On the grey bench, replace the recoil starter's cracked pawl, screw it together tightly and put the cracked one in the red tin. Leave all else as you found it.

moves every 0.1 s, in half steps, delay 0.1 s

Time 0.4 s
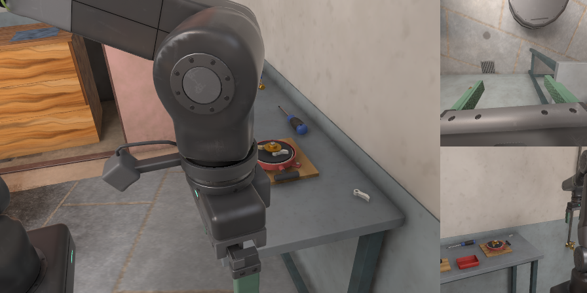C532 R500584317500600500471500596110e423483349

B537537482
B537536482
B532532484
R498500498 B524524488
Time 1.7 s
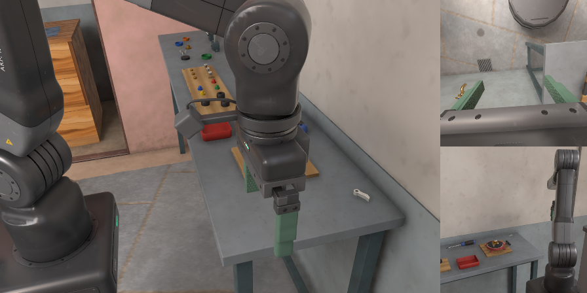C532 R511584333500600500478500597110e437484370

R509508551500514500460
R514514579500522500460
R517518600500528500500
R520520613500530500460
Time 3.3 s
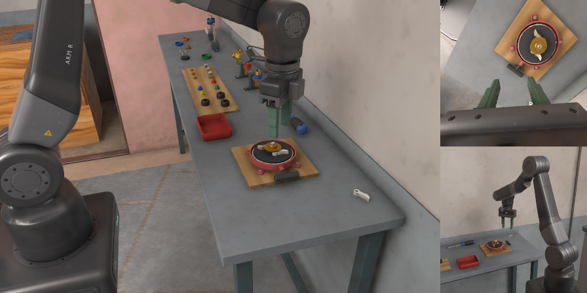C532 R529601422499600499559501581050e454493401

R523522618500534498500
R522520615502532498500
R522520615502532500500
R524522616502534500500
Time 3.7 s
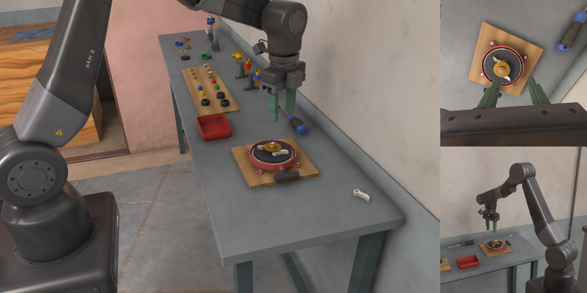C532 R534606448500600499577500563050e461501416

R529528611502534498500
R543540593500536498500
R556552572500538500500
R559554541502532500500
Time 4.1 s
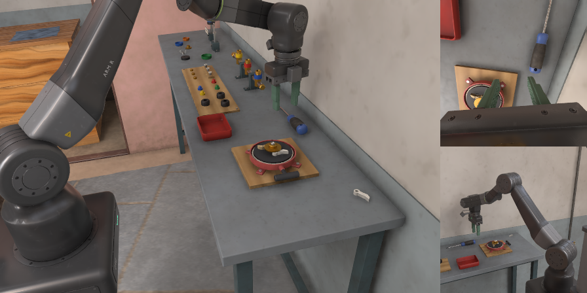C532 R541613473500600499592500540050e468515431

R551548517502524498500
R530534502502514498500
R511522498
R503508497
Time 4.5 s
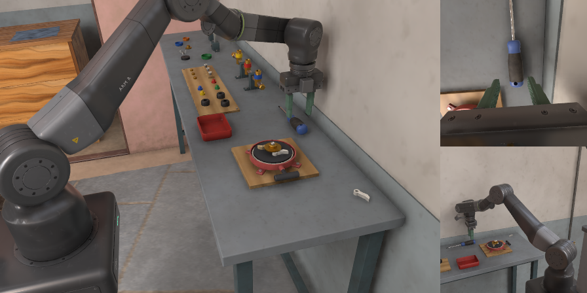C532 R551624479499600500597501522050e477530437

hold
hold
R498498498
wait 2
R497496495
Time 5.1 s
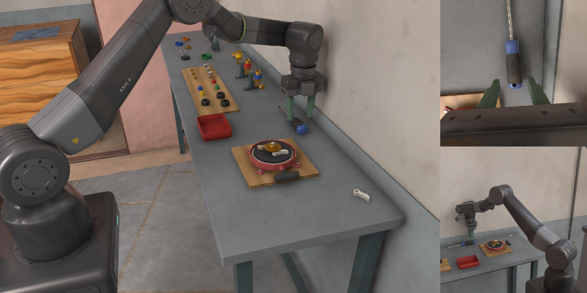C532 R552626479500600500597500522050e478530437

hold
hold
R498498498
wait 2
R500514498
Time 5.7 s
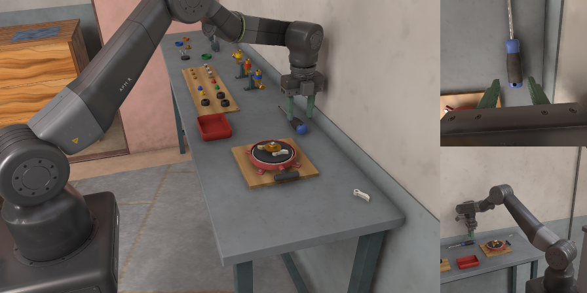C532 R552625479500600500597500522050e478530437

R502530498500502500500
R502540498
R500540498
R498532498
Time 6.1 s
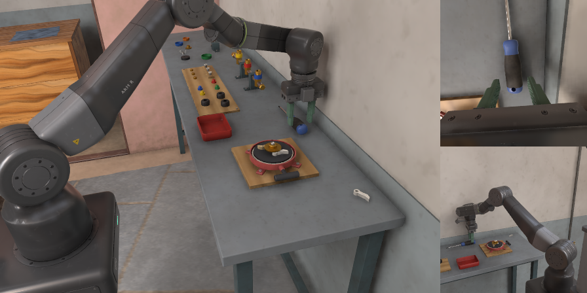C532 R552631479500600500598500521050e479533438

R498520498
R498510498
hold
hold
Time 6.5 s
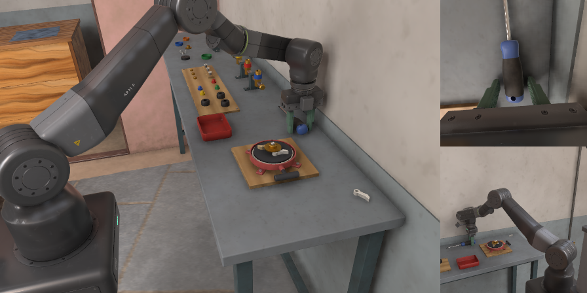C532 R552637479500600500598500521050e480536439

R498498498500500498476
hold
R498498498500500500500
hold
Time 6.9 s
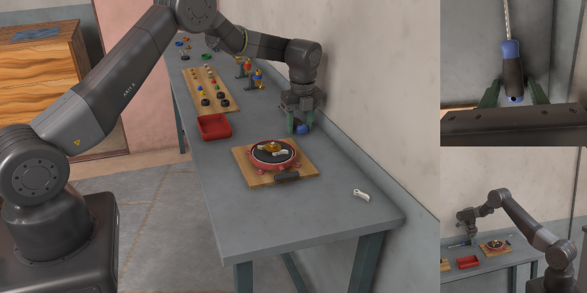C532 R552637479500600500598500521050e480535439

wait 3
R498498498500500500493
hold
hold
R497474495
R499450485498500500500
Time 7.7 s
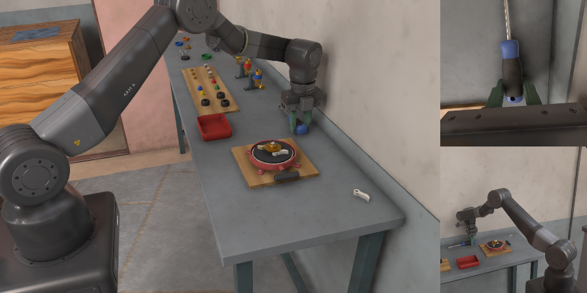C532 R552637479500600500598500521032e480536439

R500436453490500498500
R501438418482500496500
R503446394479500495500
R504456380475500494500
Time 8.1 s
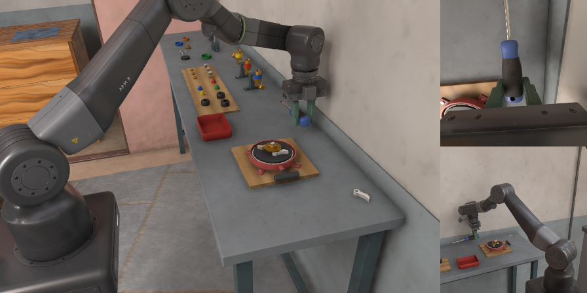C532 R553625469502600493598500521032e477527434

R503460374473500494500
R501460373473500494500
R501460373473500494500
R501460373471500494500
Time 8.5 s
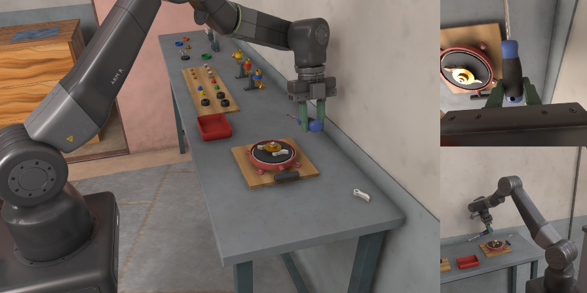C532 R554616442506596473598500522032e475517424

R501460373469500493500
R501460373469500493500
R499460373469498493500
R499464375469498493500
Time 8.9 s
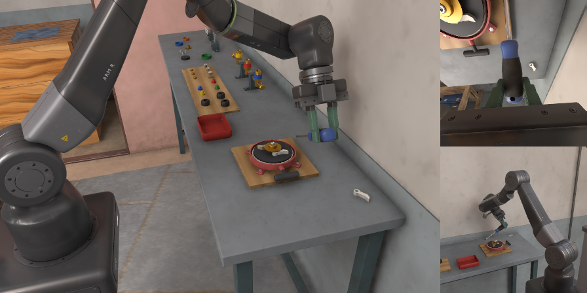C532 R554607411511586450598500522032e473509413

R497474383471500494500
R497490399473500494500
R499514440482500496500
R498536481492500498500
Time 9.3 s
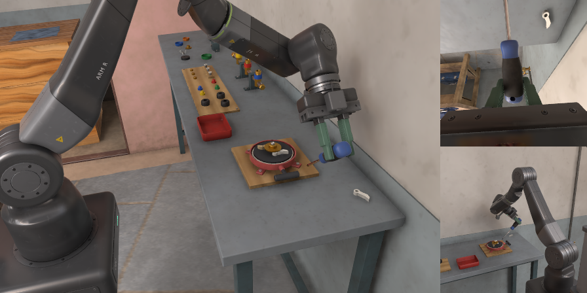C532 R554602389515574435597500522032e473507407

R495528505
R495510515502500500500
R493492521510500502500
R493482525518500504500
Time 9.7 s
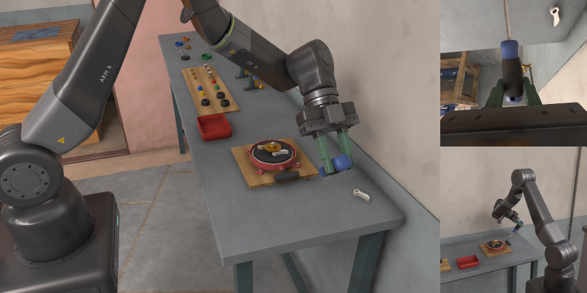C532 R554608388515572433598500522032e475509408

R487472540533500507500
R485464560547500510500
R481462576555500512500
R480468584557500512504
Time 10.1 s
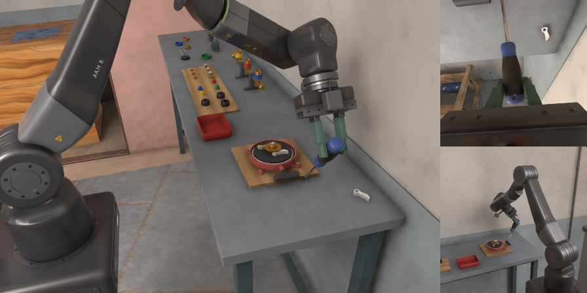C532 R551602397511586450598500522032e469503406

R480476584555500512500
R481484578551500511500
R485490558541500509500
R490494537527500506500
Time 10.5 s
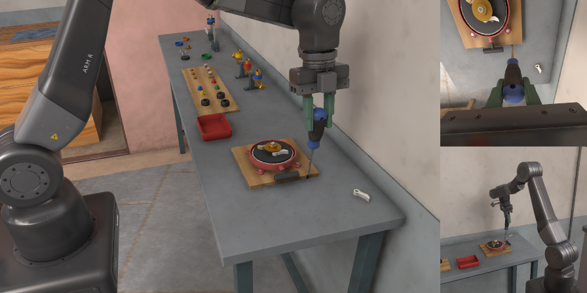C532 R547597415503599488597500522032e464499403

R494494517514500503500
R497492505506500501490
R498476498
R499458496
